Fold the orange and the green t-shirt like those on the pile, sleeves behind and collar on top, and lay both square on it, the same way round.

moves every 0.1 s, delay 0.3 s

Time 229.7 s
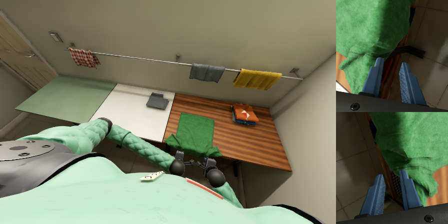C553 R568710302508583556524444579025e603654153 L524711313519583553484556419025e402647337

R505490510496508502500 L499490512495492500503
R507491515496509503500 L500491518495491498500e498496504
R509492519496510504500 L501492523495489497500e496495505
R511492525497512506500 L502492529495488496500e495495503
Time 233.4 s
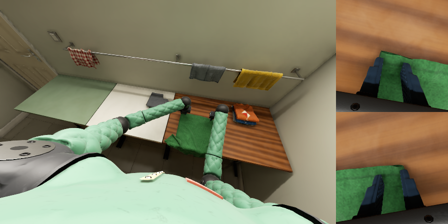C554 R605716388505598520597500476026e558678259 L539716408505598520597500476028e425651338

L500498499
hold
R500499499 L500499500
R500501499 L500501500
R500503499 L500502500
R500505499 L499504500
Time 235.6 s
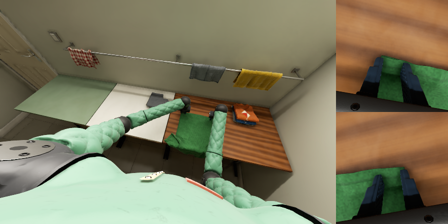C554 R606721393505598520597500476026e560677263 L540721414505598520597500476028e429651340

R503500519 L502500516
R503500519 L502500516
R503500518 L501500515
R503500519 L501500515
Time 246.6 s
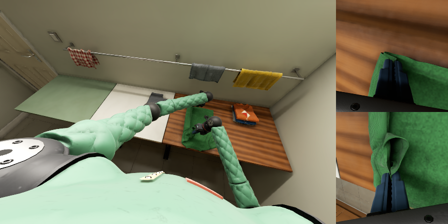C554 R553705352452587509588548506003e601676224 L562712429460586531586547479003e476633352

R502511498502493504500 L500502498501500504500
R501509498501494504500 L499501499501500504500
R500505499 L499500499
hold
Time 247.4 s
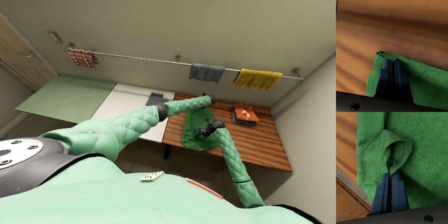C554 R557714351441580502579558522003e605675224 L563715428450580533579557480003e486631350

R498498500 L498499499
R497498500
hold
hold
hold
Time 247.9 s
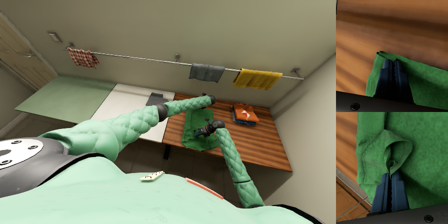C554 R557714351441581502579557522003e605675224 L563716428450580533579557480003e486631350

R501500499500499501500 L499498499501500501500
R503501498 L500499499
R505501497499500502500 L502500498501500502500
R507502497499500504500 L503501498501500504500
R508503497499500504500 L503501497501501504500
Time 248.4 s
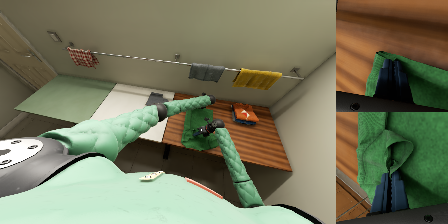C554 R557714351440580501578558523003e606675224 L563716428450580534579558480003e486631349

R508503497499500504500 L503501497501501504500
R505501497 L501501498501500503500
R503500498499500502500 L501499498
R501500499 L499499499500500501500
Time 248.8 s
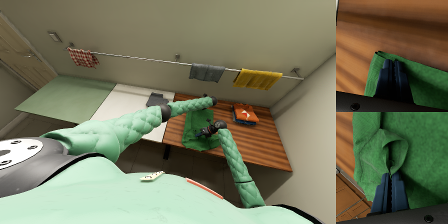C554 R560716350437577500576562522003e606674223 L565717428446577535576562481003e491630348

L498499499
hold
hold
hold
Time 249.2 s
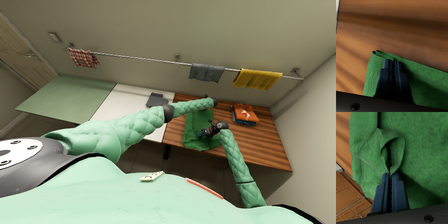C554 R562717349434575499573565521003e607674223 L565718428444575535574564481003e495629347

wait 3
R500499498 L500498498
R502499498 L502498498
R503499498 L503497498
R503499499500500500510 L502497498500500500510
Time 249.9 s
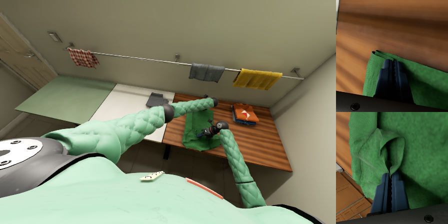C554 R562717349434575499574564521003e607674223 L565718428444575535574565481003e495629346

R501498499500500500506 L500497498500500500507
R499496499500500500512 L499496498500500500511
R498495499 L498495499
R499496499500500499510 L498495499500500499506
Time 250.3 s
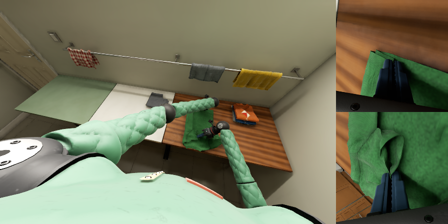C554 R563717349434575499573565521005e607674223 L567718427444575535574565481006e497629346

R501497499 L499496499
R502498499 L501497498
R502499499
hold
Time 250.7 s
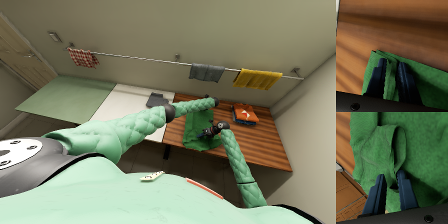C554 R563716349434575499574564521018e608674223 L567717427444575535574564481018e496629346

hold
hold
R505498499 L505498497
R512497498501500499503 L512497495500500499503
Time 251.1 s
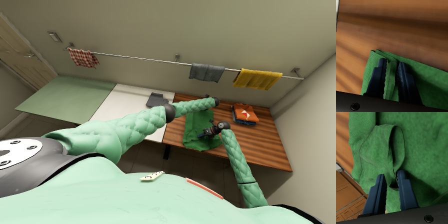C554 R564716348435576499574564521018e608674222 L568716427444575535574564481018e497629346

R520497497501500498500 L520496493500500498500
R524496497501500497505 L523495492500500497500
R526493497502500495500e512494501 L526493492499500494500
R526490497502500492503 L525491493499501491504
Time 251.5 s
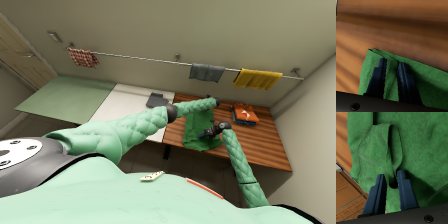C554 R567716348435576499574564521018e610673222 L571716426445575535575564481021e501628345

R526486497503500489500 L524489493499501489500e509492500
R527484497504500487500 L525488493499501486500e504495503
R526487497504500486500 L525488494498501485500
R526490497504500486500 L524492492498501486500
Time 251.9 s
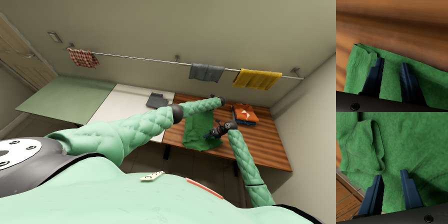C554 R577714347441581501579558522026e615670220 L581715424451580534579557480025e506625343

R526495497504500487500 L525495492498500487500
R525499497504499488503 L523499493497500487500
R524501497504499487500 L523502493497500487500
R524502498504499487500 L522503493497500487500
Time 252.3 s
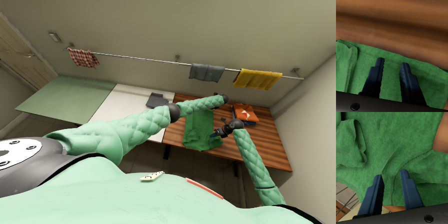C554 R590708346458591506589539525026e625665216 L593711421469589533589539478025e503626344

R522503498504498488500 L521503493497500487500
R519503498503498489500 L517503495497500489500
R513502498502499492500 L513501496498500492500
R509500499502499495500 L508500496499501494500
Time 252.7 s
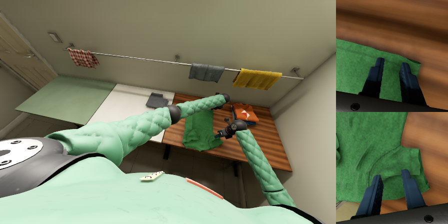C554 R601709345476596511594520528029e631661214 L604712418486595528595521477025e503627343

R504499499 L502499498
R500499499500500499500 L499499499
hold
L498498499
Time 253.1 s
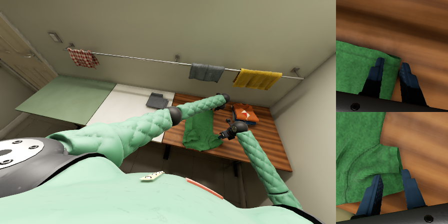C554 R607711345487598514595508531029e635659212 L610714417498597525597508476025e504629341

hold
R499501499 L498499499
R500505498e495503502 L499502499500500500503
R500510497 L499506498
R500513496500499500503 L498508498499499500500
